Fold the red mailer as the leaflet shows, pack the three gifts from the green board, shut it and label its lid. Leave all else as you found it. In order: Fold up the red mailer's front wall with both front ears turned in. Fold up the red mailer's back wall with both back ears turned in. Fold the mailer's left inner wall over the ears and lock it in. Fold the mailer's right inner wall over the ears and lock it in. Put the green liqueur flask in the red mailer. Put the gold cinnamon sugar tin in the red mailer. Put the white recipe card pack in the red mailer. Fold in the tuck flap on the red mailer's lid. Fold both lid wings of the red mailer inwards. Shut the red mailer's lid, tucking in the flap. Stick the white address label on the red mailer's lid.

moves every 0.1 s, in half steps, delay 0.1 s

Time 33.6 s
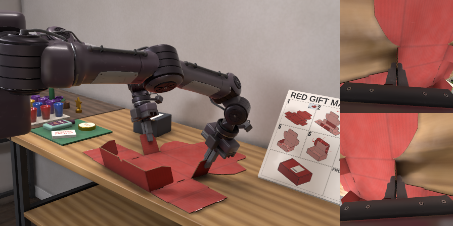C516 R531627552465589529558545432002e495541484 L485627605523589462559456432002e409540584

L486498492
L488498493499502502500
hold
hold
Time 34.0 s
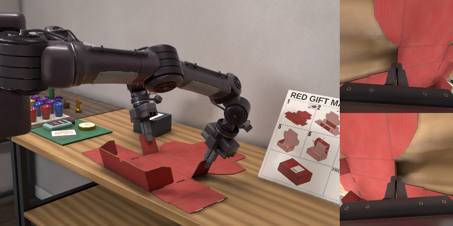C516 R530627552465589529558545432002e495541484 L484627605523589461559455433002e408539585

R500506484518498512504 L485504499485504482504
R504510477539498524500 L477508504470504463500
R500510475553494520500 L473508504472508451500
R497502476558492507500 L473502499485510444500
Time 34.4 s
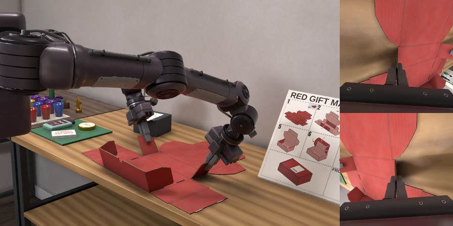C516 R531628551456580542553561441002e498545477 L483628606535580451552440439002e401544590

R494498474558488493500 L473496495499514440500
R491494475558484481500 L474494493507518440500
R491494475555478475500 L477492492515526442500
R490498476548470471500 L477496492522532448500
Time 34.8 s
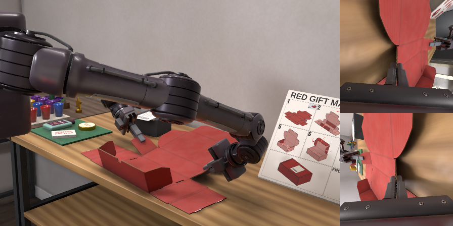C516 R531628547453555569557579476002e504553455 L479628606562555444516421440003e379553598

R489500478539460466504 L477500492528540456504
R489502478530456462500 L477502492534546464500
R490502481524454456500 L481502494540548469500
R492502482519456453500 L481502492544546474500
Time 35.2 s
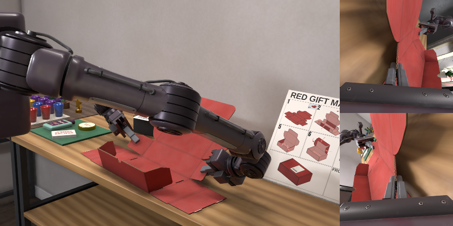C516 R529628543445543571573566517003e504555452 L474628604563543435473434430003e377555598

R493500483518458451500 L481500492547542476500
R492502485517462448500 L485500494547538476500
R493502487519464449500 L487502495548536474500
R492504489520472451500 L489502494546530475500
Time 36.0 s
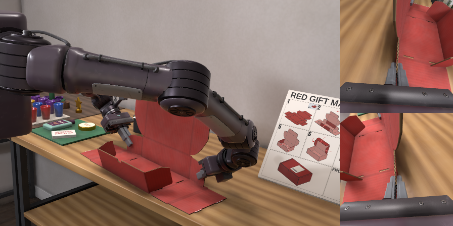C516 R525630538458563566587507549002e507543440 L469630602559563449439493421003e368541602

R465500493477566492500 L488500468509434521500
R468504496475566496500 L492504468510434524500
R468506501473566499500 L497506469506434526500
R468504505472566501500 L499504468503434529500
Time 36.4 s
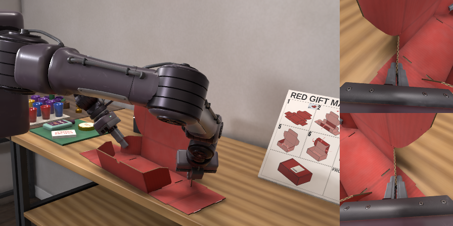C516 R518629535496574567600505500003e505542423 L465629595565574486485495401003e354539603

R468504508473566504500 L502504467501434528500
R469508511475566504500 L504508468500434525500
R470510513478566506500e509506609 L507510470497434521500e612506486
R472512514483564507500 L509510471497436519500
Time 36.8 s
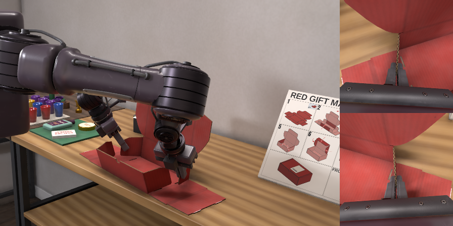C516 R512629537524585547587503450003e506543434 L466629588550585517537497407003e366540602

R480510512488546505500 L507510479497454514500
R489510503494522503500 L501510489498480508500
R496510498495506504500
R497510496
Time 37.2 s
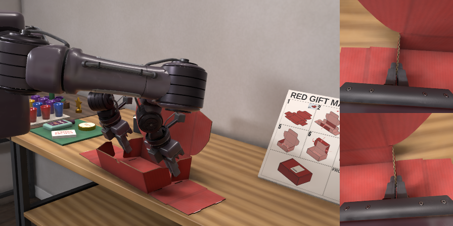C516 R508629539536588532566500425002e506544450 L468629584536588531565500424002e383541599

hold
R496514495 L494514494
R490520493 L490520493
R491522491 L490522493
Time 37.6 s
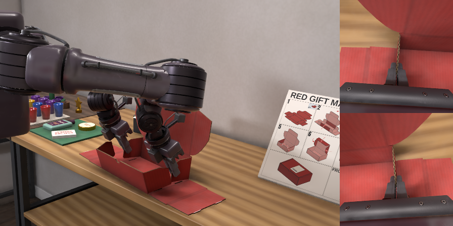C516 R508629539536588531566500425002e506544450 L468629584536588531565500424002e382541599

hold
L495512497
hold
R500500500500500500500
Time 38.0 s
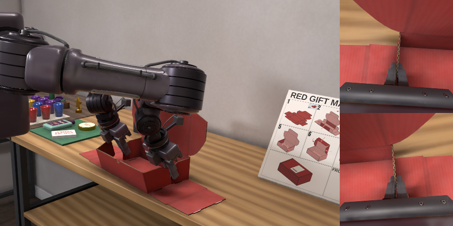C516 R507631538536588531566500425002e506545449 L467631584536588531565500424002e382542599

L496510498495498504500
hold
hold
hold
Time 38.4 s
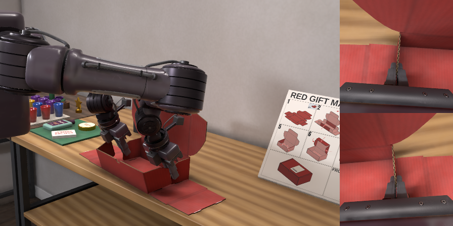C516 R507631538535588532566500425002e506545449 L467631583536588531565500424002e382542599

R498498499500502500510 L496510498498498504504
hold
R498500499500500500500
hold
hold
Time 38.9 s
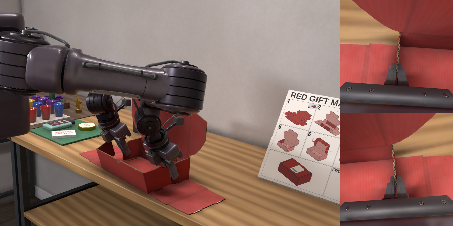C516 R507631538536588532566500425010e506545449 L467631583536588531565500424002e382542599

hold
R500502496495492504500
R506508485491474509500
R510514482491468509500
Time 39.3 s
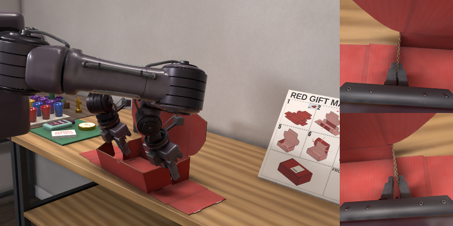C516 R507631538534589531568500427012e506545449 L467631583536588531565500424002e382542599

R507520490495480504500
R504522502
R502520508
R504524509
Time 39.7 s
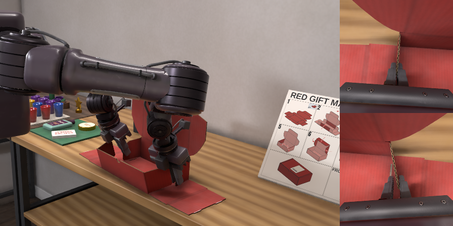C516 R509634536525591532578500438012e507544445 L467631583536588531565500424002e383542599

R505526512501500498500
R502524508502500496488
R496520503
hold
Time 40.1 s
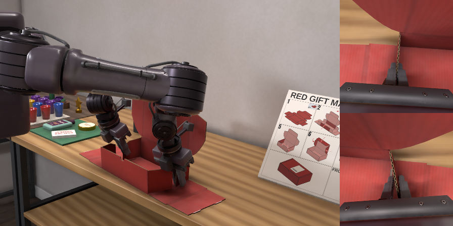C516 R511636539523592531579501439012e506545448 L467631583536588531565500424002e383542599

hold
hold
hold
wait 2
L500500500500500500500
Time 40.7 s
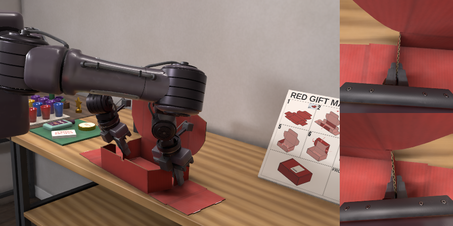C516 R511636539523592531579501439002e506545448 L467631583536588531565500424002e383542599

hold
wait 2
L500500500500500500511
hold
hold
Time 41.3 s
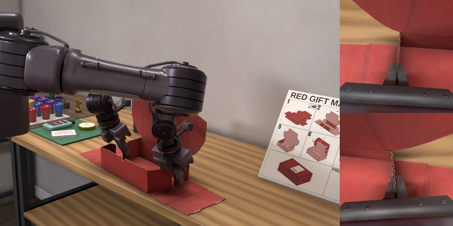C516 R511636539523592531579501439002e506545448 L467631583536588531565500424002e382542599

hold
L502498496500498500518
L507492488504498497500
L514488478507498490517
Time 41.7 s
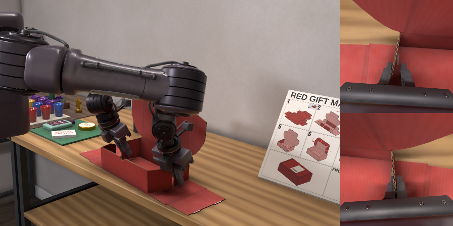C516 R511636539523592531579501439002e506545448 L467631583536588531565500424027e383542599

L524484472512498486500
L534486471512498486500
L551492473511498488500
L561498483510500490500
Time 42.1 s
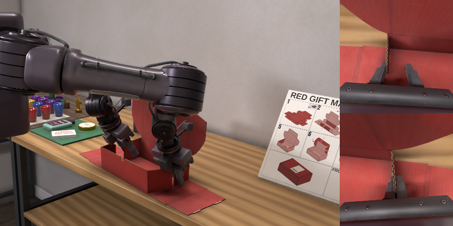C516 R511636539523592531579501439002e506545448 L472628578543582538566500425044e388543597

L562500499507500492500
L550498513506500494500
L524498511
L494496503497500501508
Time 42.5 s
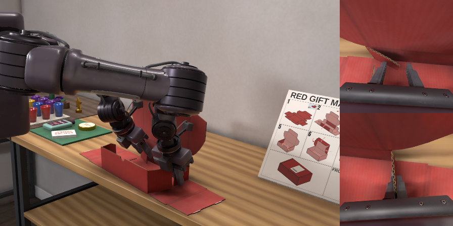C516 R511636539523592531579501439002e506545448 L485628577547577543567501426044e397545592

L454490500490500510500
L425486509483500518527e452480529
L414488540483500518500e427476538
L415494556482500520525e424476531
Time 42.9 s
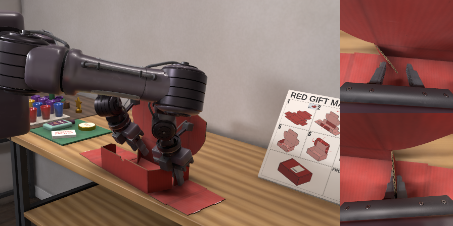C516 R511636539523592531579501439002e506545448 L477626578542583538567500426053e392543595

L418498533473500529500
L424500493465500540492
L440502456459500546500e530478491
L465502431462500545473e561464481
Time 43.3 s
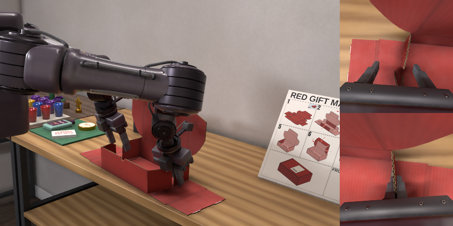C516 R511636539523592531579501439002e506545448 L459625584523595520567500425078e380538600

L505502428474500531500e582464467
L537504432488500514485e583468461
L543502434497500505500e575468459
L528500436e554482468
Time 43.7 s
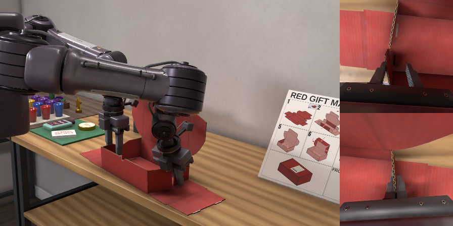C516 R511636539523592531579501439002e506546448 L458626572501600501567500425045e394531594

L505498437e531498481
L487502445e514506492
L488500468
L495494493
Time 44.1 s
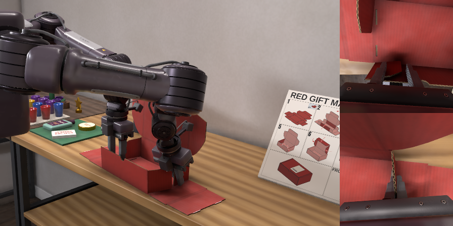C516 R511636539523592531580501439002e506545448 L461626557500600501567501425045e402529590

L505476521502500496500
L503456549504500493496e472466514
L477442572504502493500e444440524
L450442584502506496479
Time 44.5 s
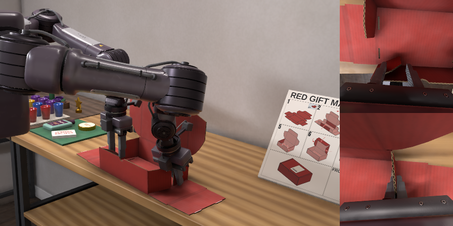C516 R510636539522592531580501440002e506545448 L461621561502600502566500425044e399525591

L430468591500512500500
L421498598495516504473
L423514599494518506500
L430524599495516504497e432506516
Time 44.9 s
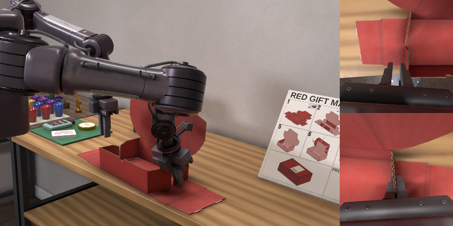C516 R510636539523592531580501439002e506545448 L447614581503600501560499420009e379518599

L445542600496510503500
L459558596499506502495
L470566588
L480556571
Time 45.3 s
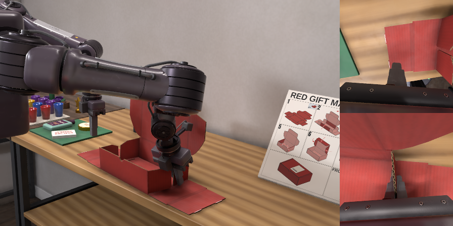C516 R510636539523592531580501439002e506545448 L435623603501600498553498415000e367522602

L490530535
hold
L503498499
hold
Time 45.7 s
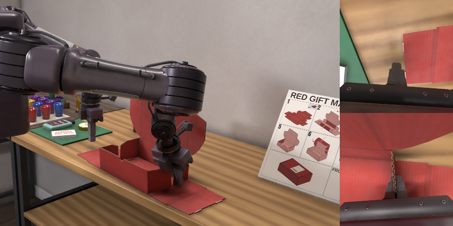C516 R510636539523592531580501439002e506545448 L432631613501600498552498415000e367525602

hold
hold
hold
L504498497
L507498499
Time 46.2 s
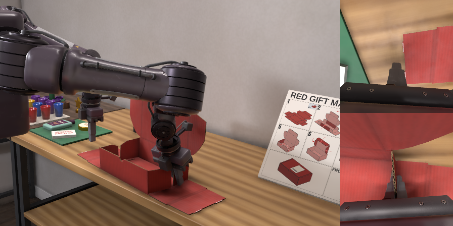C516 R510636539523592531579501439002e506545448 L432631613501600499553498415000e367525602

L507500499
hold
hold
hold
L496516495500498500500
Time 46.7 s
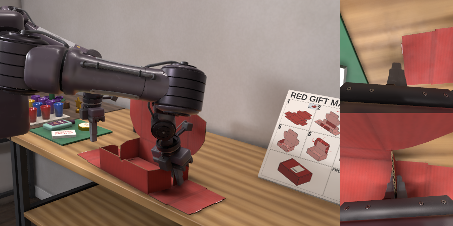C516 R510636539523592531579501439002e506545448 L433631613501600499553498415000e368526602

L495534493
L495538493500498500500
L499528493500498500500
L506514489
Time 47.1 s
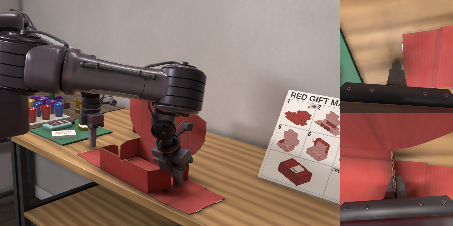C516 R510636539523592531579501439002e506545448 L432637612501600498554498416000e369528602

L512504486
L517504482
L518504480
L513504484501500494500
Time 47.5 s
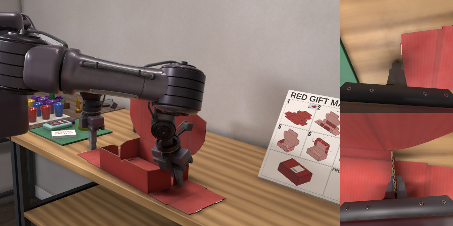C516 R510636539523592531579501439002e506545448 L433638610500600499554499416000e371529602

L508502489505500487500e486496501
L508502489510500478500e459502505
L508502489516498470500e431522506
L509500487519488465500e421528503
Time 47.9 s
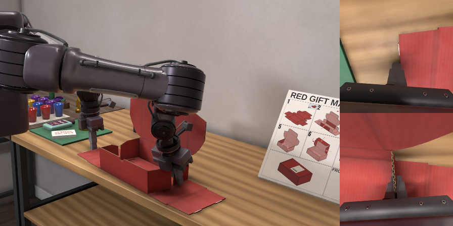C516 R510636539523592531579501439002e506545448 L434638610508600505555500417000e366529603

L508500486516476466500
L508500486502466471500
L506500485484464475500
L509498484470478475500
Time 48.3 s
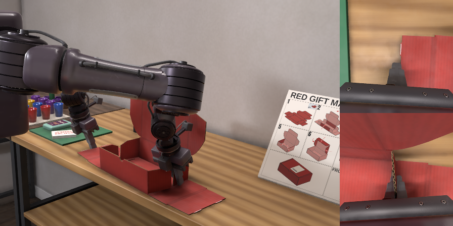C516 R510636539523592531579501439002e506545448 L434637609528594521568495427000e351533603

L509496484467496473510
L511494483465510472508
L515488485466520475522
L516476488477518483500
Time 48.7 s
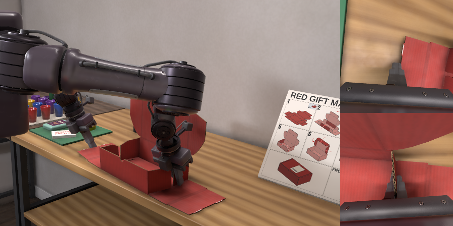C516 R511636539523592531579501439002e506545448 L434636609544590503570467437000e339536600

L516464488489512492539
L518458485
L519454481496504498540
L518456480498502499530
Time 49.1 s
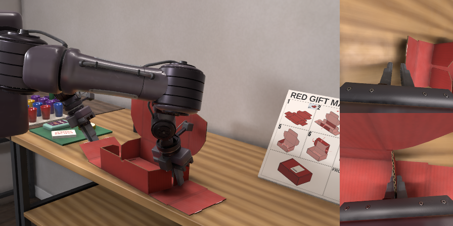C516 R511636539523592530579500438002e506545448 L436630608551586489562456435025e336535599

L518458480498500499533
L521460477500500500500
L528458470500502500516e516482504
L537460461
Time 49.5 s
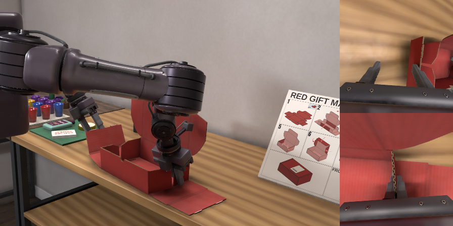C516 R511636539523592531579500438002e506545448 L440621604551585488561455435073e336533599

L544466453
L548474449
L548482449
L546490450
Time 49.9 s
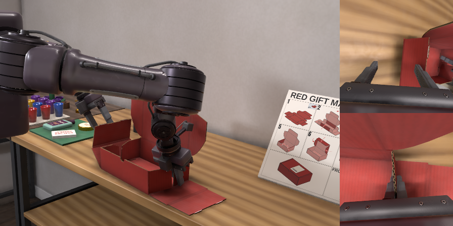C516 R511636539523592531579500438002e506545448 L448613595551585488561454435085e342530601

L544498453500500500503
L540512456
L538526459500500500496
L534536464502500501500e553506504
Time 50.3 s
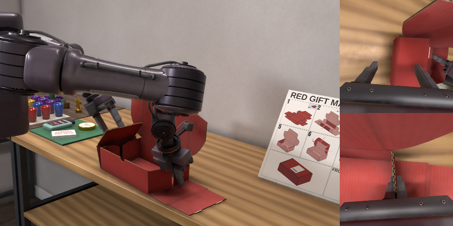C516 R511636539523592531579500438002e506545448 L458613585551585488560454435085e352530603

L529540468504500502472
L524526472506500506500
L519512478507500508500
L509502487
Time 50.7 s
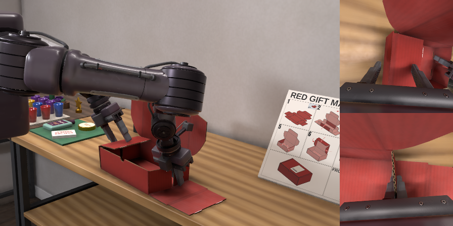C516 R511636539523592531579500438002e506546448 L465620577550586490562457434062e363532603

L502500496
hold
hold
L506520501515502515500
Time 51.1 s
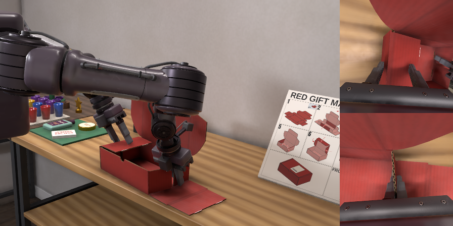C516 R511636539523592531579501438002e506546448 L466620576548587491562459434057e366531603

L511538501530502528496
L511544501538500534500
L504544505538500534491
L498542504526500523500
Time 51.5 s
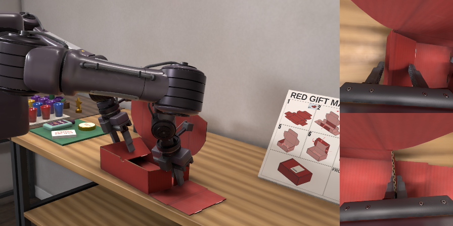C516 R511636539523592531579500438002e506546448 L467627576533594507567482428057e383530599

L495540504514500512487
L491528509
L490512510502500501485
L491502509
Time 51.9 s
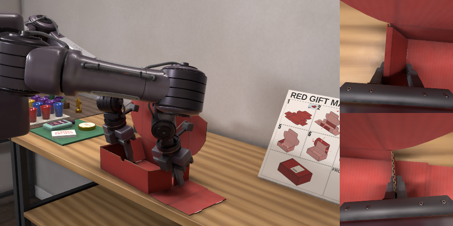C516 R511636539523592531579501438002e506546448 L467634577521596520568500426044e395532594

L493496508500500500483e499494502
L491494509e497488501
L493494508502500501490e497494501
L498496504502500501492e503500499
